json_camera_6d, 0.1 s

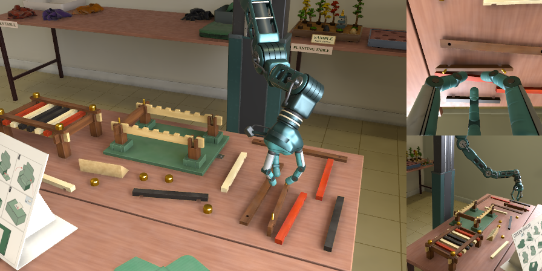R 204 111 1091, 0 88 47, 79 -29 54, 31, tips 0 -24 152, 21 12 152, -20 12 152. Base. Camera 1466, 0 -88 -47
{"arm": {"position": [0.204, 0.111, 1.091], "rotation": [-0.613, -0.371, 0.698, 0.790, -0.292, 0.539], "gripper": 0.031, "thumb": [0.000, -0.024, 0.152], "index": [0.021, 0.012, 0.152], "middle": [-0.020, 0.012, 0.152]}, "base": [0.000, 0.000, 0.000]}

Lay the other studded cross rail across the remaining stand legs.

{"arm": {"position": [0.204, 0.127, 1.100], "rotation": [-0.613, -0.371, 0.698, 0.790, -0.292, 0.539], "gripper": 0.031, "thumb": [0.000, -0.024, 0.152], "index": [0.021, 0.012, 0.152], "middle": [-0.020, 0.012, 0.152]}, "base": [0.000, 0.000, 0.000]}
